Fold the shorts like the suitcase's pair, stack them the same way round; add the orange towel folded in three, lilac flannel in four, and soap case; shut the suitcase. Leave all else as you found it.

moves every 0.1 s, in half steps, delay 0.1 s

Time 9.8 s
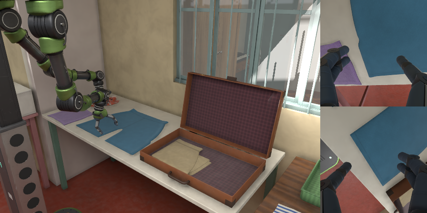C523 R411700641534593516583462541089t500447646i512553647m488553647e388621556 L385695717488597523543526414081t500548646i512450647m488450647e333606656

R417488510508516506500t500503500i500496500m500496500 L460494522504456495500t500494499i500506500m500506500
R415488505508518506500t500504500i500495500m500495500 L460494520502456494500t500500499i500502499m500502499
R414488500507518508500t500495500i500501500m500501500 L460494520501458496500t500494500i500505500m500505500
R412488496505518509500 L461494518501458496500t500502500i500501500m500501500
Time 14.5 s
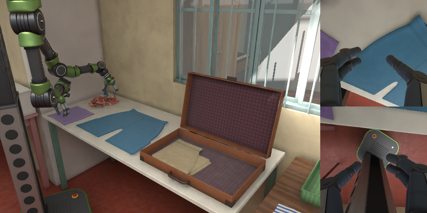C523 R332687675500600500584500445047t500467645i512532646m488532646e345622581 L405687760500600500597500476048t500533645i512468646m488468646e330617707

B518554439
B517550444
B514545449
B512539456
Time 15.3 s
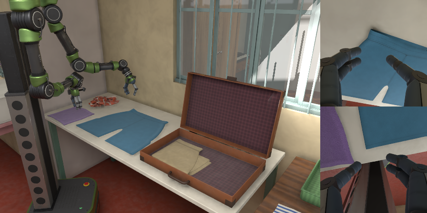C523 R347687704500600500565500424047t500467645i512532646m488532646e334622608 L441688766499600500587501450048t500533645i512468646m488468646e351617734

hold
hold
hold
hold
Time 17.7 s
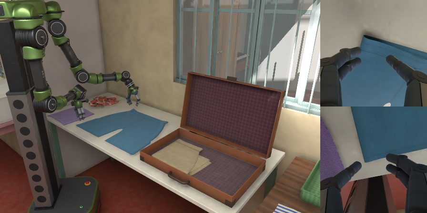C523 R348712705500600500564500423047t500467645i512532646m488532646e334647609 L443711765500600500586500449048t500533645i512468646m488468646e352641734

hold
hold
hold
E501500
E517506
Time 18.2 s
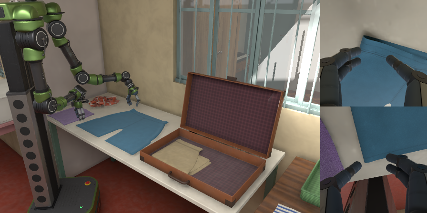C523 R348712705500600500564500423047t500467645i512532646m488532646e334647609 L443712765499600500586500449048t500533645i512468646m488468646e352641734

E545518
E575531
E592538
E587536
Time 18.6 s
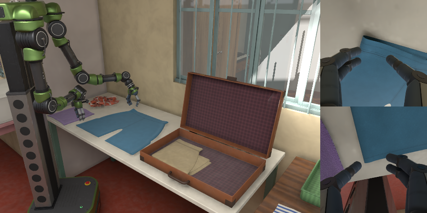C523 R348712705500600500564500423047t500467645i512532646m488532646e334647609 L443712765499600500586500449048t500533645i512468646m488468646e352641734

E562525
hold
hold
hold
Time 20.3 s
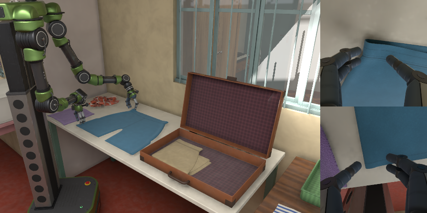C523 R346721707500600499568500427047t500467645i512532646m488532646e335646613 L440720767500600500577500436048t500533645i512468646m488468646e354640737

hold
L499502497
R499500497500500500500
hold
hold
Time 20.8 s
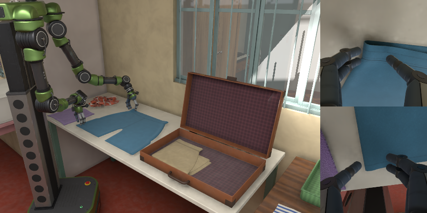C523 R347722707500600500569500428047t500467645i512532646m488532646e335646613 L440722767500600500576500435048t500533645i512468646m488468646e355640737

L498498499
hold
hold
L497498501
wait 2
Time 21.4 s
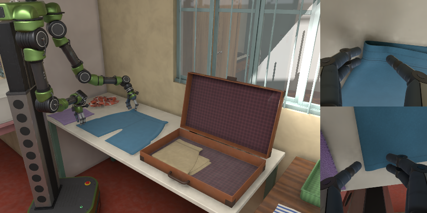C523 R347722707500600500569500428047t500467645i512532646m488532646e335646613 L440722767500600500576500435048t500533645i512468646m488468646e355640737

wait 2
R499502497 L499500497
R499504497 L499502497
R499506497 L499504497
R498506499 L501504498
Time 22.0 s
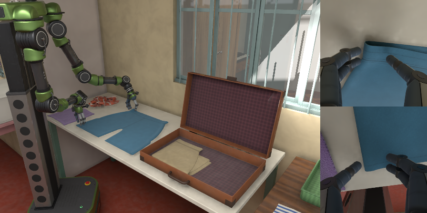C523 R347723707500600500569500428047t500467645i512532646m488532646e335646613 L440722767500600500576500435048t500533645i512468646m488468646e355640737

R498506499 L501504498
R498506499 L498506499
R499506497 L498506499
R499506497 L498506499
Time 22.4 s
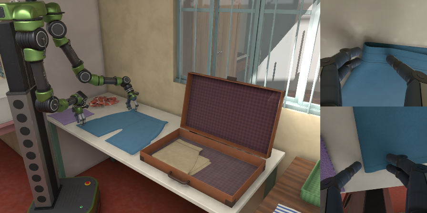C523 R347724707500600500569500428047t500467645i512532646m488532646e335646614 L440724767500600500576500435048t500533645i512468646m488468646e355640738

R499506497 L499504497
R498506499 L497504497
R498504499 L497504497
R498504499 L499506497
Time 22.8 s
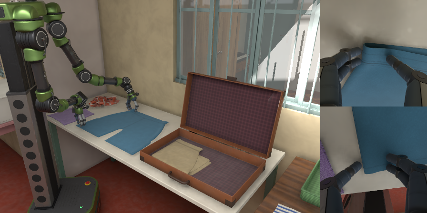C523 R347725707500600500569500428048t500467645i512532646m488532646e335646614 L440725767500600500576500435048t500533645i512468646m488468646e356640738

R499506497 L498506499
R499506497 L498506499
R499506497 Lt500500501
L499504497
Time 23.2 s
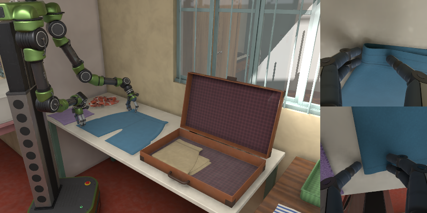C523 R347725707500600500569500428048t500467645i512532646m488532646e335646614 L440726767500600500576500435048t500533645i512468646m488468646e356639738

Rm500500501
Ri500500501
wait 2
R499504497t500502500i500498500m500498500 Lt500497500i500502500m500502500
R499504496t500509499i500493499m500493499 L499504497t500490498i500508499m500508499
R501504496t500501500i500498500m500499500 Lt500480494i500516497m500516497
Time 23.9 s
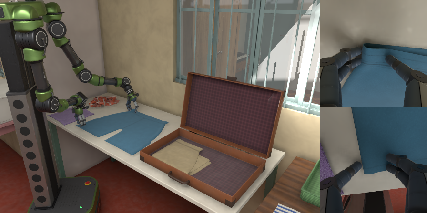C523 R347725707501600500569499428040t500472645i512529646m488529646e335646614 L440726767501600500576499435038t500528644i512473646m488472646e356639738

R501504496t500511497i500490498m500491498 L499504496t500469488i500524493m500524493
R500502494t500501501i500498501m500498501 L501502496t500473489i500521493m500522493
R500504494t500507499i500495500m500495500 L501500496t500487496i500512497m500513497
R500502494t500517494i500486496m500486497 L503500497t500496500i500505499m500506499
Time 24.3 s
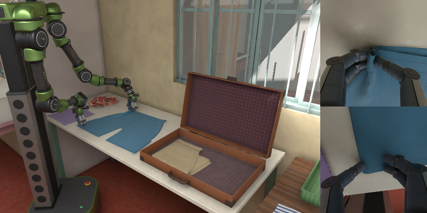C523 R347725706500600500569500428032t500476644i512525646m488525646e335646614 L441726766500600500576500435001t500507638i512489642m488488642e357639738

R500504494t500529487i500477492m500477493 Lt500504504i500498502m500499502
R500504494t500525488i500478492m500478492 L504502495t500512506i500492503m500493503
R502502494t500512496i500488497m500488497 Lt500515506i500490503m500491503
R502502494t500503501i500495500m500494499 L502504494t500514505i500493503m500493503
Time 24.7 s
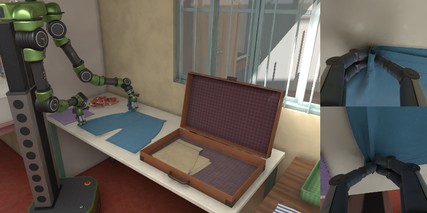C523 R348726705500600500569500428000t500496638i512510642m488510643e335646613 L441726766500600500576500435016t500514643i512481645m488482645e358639738

R502504494t500498504i500499502m500498501 L500504494t500512505i500497502m500494502
R504506495t500497503i500500501m500499501 L500506494t500503502i500501500m500501500
R504506495t500492505i500503502m500503502 L500506494t500492497i500509497m500509497
R503506492t500490505i500505503m500505503 L502506494t500481492i500517494m500518494
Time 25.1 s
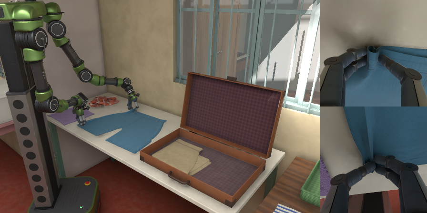C523 R348726705500600501569500428000t500493641i512510644m488509643e335646613 L442726765501600500576500435011t500513642i512484645m488485645e358639738

R503506492t500489505i500506503m500507503 L502504494t500474485i500523490m500524489
R503506492t500495502i500504502m500504502 Lt500479488i500519492m500520491
R501506492t500502500i500499501m500500501 L501502496t500481490
R501504492t500511496i500493498m500493498 L502502494
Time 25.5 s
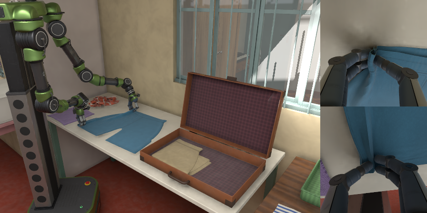C523 R349726704500600501569500428001t500491642i512509644m488509644e335646613 L443726765500600500576500435000t500506640i512489643m488490643e358639738

R503504492t500519490i500485494m500486494 L502504494
R503504492t500523486i500482491m500482492 L502504494t500481489i500518492m500519492
R503504492t500522486i500482491m500482492 L502504494
R502504494i500482491m500483492 L503504492
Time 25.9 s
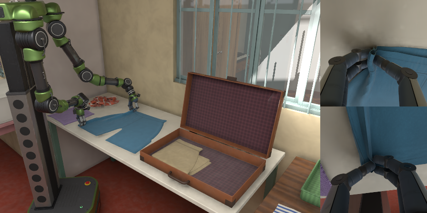C523 R350726704500600500569500428000t500495641i512507644m488506643e335646612 L443726765500600500576500435000t500506640i512489644m488490644e359638738

R502504494
L502502494
hold
R499506496 L499504496
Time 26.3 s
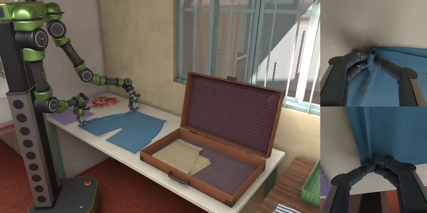C523 R350726703500600500569500428000t500494641i512507644m488506643e335646612 L444726764500600500576500435000t500506640i512489644m488490644e359638738

Lt500480489
R499504496
hold
hold
Li500519491m500520491
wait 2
R502494494 L499498497
R505484491503502499500 L501492496
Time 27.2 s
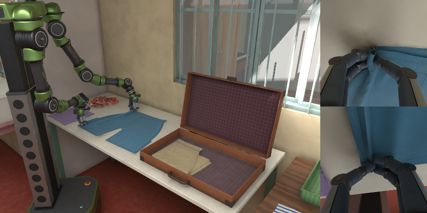C523 R350726703500600500569500428000t500495641i512507644m488506643e335647612 L444726764500600500576500435000t500506640i512489644m488490644e359638738

R511468487504502499500 L502484494t500480488
R514456484506502500500t500522487m500484492 L505478491
R517450481507502498500 L505472491
R517448481507502498500i500481491 L507472492500500500500
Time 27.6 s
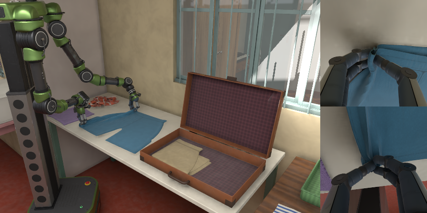C523 R353718700501600504568503427000t500495641i512508644m488505643e333647607 L445722763500600500576500435000t500506641i512489644m488490644e358639737

R518448479507504498500t500522486 L507472492
R522450480508504501500m500483491 L510476491500498500500
R523452478508504501500 L510476489
R523452478506504500500 L510478489500498500500
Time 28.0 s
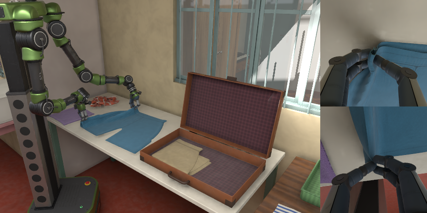C523 R357710698500600509566506425000t500495641i512508644m488505643e330646602 L447719762500600500577500436000t500506641i512489644m488490644e358639736

R523452476507506498500 L510478489500498500500
R525452477507506498500 L510478491
R525454477506504500500 L510478491500498500500
R525454477506504500500 L510478491500498500500
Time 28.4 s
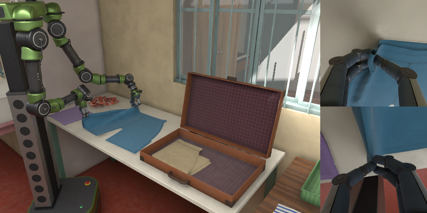C523 R361701694501599513564509424000t500495641i512508644m488505643e327646599 L448715760500600500577500436000t500506641i512489644m488490644e359639736

R526454475506504500500 L510480489
R526456473506504500500 L510480489500498500500
R526456473506504500500 L510480489
R528456474506504500500 L512478489500496500500
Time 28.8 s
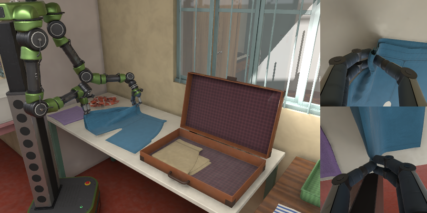C523 R367692689501598518562513422000t500495641i512508644m488505643e324645597 L451711758500600500578500438000t500506641i512489644m488490644e359639735

R528456474506506500500 L510478489
R528458474506506500500 L510478489
R529460472504506499500 L510480489500498500500
R529460472504504499500 L510480489
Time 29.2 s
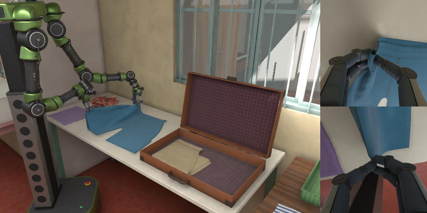C523 R373685684501598521559517421000t500495641i512508644m488505643e322645598 L453708756499600500579500439000t500506641i512489644m488490644e360639735

R529460472506504500500 L510482489500496500500
R532460471506504500500 L510480489
R532462471506506500500 L510480489501496498500
R532462471504506499500 L510480489
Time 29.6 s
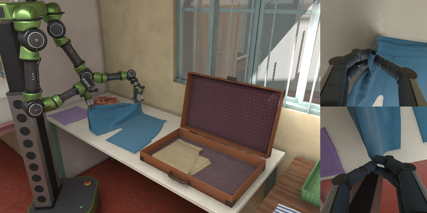C523 R378679680502597525557520420000t500496641i512508644m488505643e320645599 L455705755500600500580500440000t500506641i512490644m488490644e361638734

R532462471506504500500 L510482489500498500500
R532464471504504499500 L510482489500498500500
R526470475504504499500 L510484491
R519476481 L506488494500498500500
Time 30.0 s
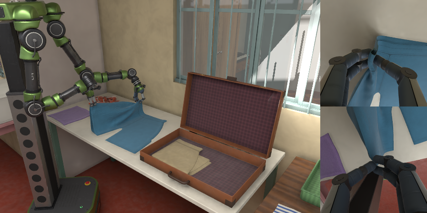C523 R384672675503596528554523419000t500496641i512508644m488505643e320645602 L457702753500600500581500441000t500506641i512490644m488490644e362638734

R510486489 L503490497
L501494498
hold
hold
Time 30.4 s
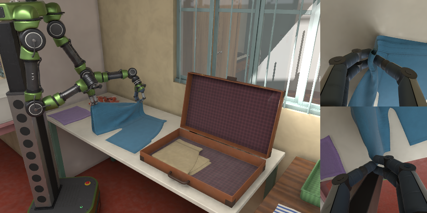C523 R386671674503596529554523419000t500496641i512508644m488505643e321645603 L458701752499600500581500442000t500506641i512490644m488490644e363638734

hold
hold
R498498499
R497498501502500501500
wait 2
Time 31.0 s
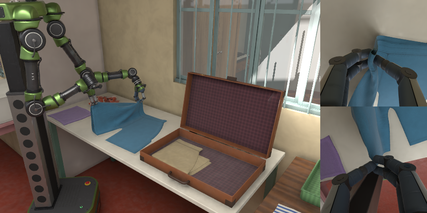C523 R386671674502596529554523419000t500496641i512508644m488505643e321645603 L458701752500600500581500442000t500506641i512490644m488490644e363638734

hold
B501499500
B505494502
B514484505
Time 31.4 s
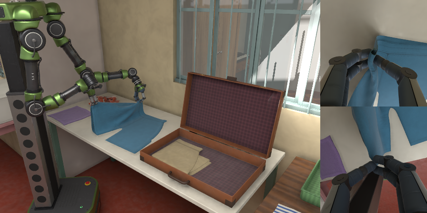C523 R386670674502596529554523419000t500496641i512508644m488505643e322645602 L458701752500600500581500442000t500506641i512490644m488490644e363638733

B524473508
B532463510
B537458512
B539456513
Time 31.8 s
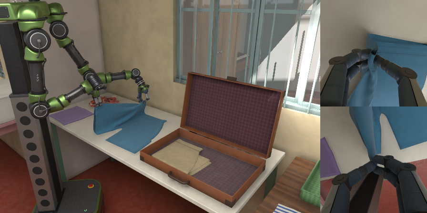C523 R402671660501596529557523421000t500496641i512508644m488505643e337645589 L472701741500600500583500445000t500506641i512490644m488490644e375638721

B537458512
B532463511
B525472508
B515483505
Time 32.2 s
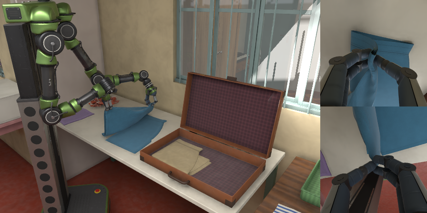C523 R416671649500596530559524423000t500496641i512508644m488505643e356645575 L483701732499600500585501447000t500506641i512490644m488490644e388638708

B505494502
hold
hold
hold
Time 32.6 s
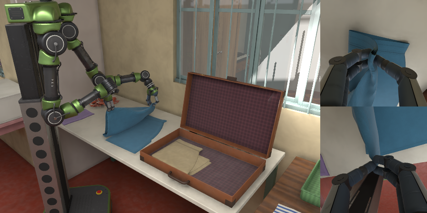C523 R416670650501596529560523423000t500496641i512508644m488505643e357645574 L483701733500600500585500448000t500506641i512490644m488490644e389638707

hold
hold
hold
hold
